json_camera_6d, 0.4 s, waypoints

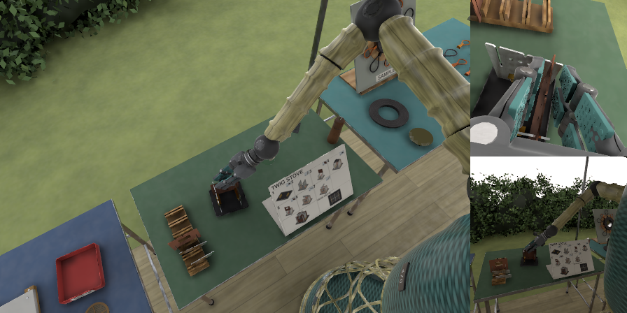R -50 95 1060, -68 56 48, -28 -80 53, 22. Base. Camera 1042, -7 -53 -85
{"arm": {"position": [-0.050, 0.095, 1.060], "rotation": [-0.677, -0.220, -0.703, -0.285, -0.802, 0.525], "gripper": 0.022}, "base": [0.000, 0.000, 0.000]}

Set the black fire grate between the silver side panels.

{"arm": {"position": [-0.051, 0.079, 1.034], "rotation": [-0.677, -0.214, -0.704, -0.285, -0.806, 0.519], "gripper": 0.062}, "base": [0.000, 0.000, 0.000]}
